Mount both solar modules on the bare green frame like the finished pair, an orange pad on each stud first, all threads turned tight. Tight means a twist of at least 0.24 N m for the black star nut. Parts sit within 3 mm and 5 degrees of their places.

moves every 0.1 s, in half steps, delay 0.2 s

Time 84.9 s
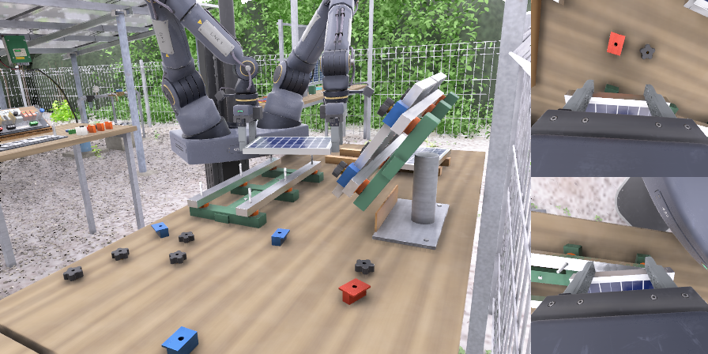C517 R482563540497600501532500595080e432447529 L547563518502600501468501405080e562455577

R498494487500516494500 L443498470500518506500
R504494490498512496500 L454498483500514506500
R509494490497508494500 L466498493
hold
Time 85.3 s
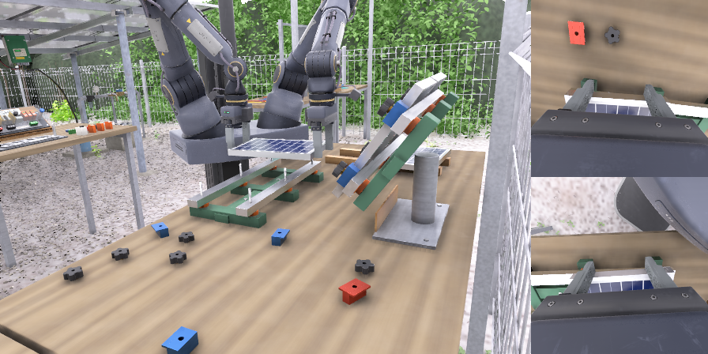C517 R476563538498600501547500588080e427446532 L536563506502600501453502412080e558460567

hold
hold
hold
R519506493e505510483 L481512509502502504500
R519520493498502493500e517516472 L482526508
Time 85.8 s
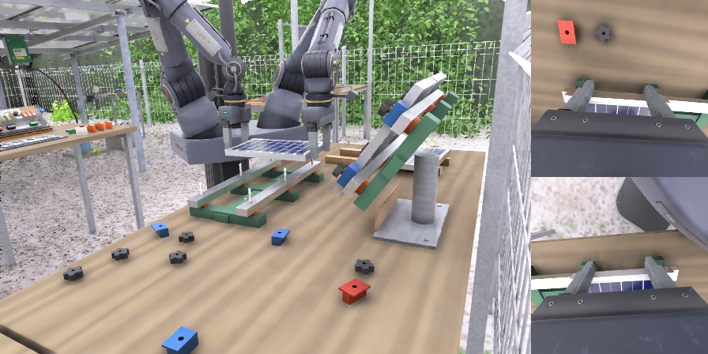C517 R475563537497600501549501587080e426445532 L534563504502600500451501413080e557461565

R518532492e528516472 L482536508502502504500
R518536492 L481538509
R517536493 L481538512
R517530493 L482534511
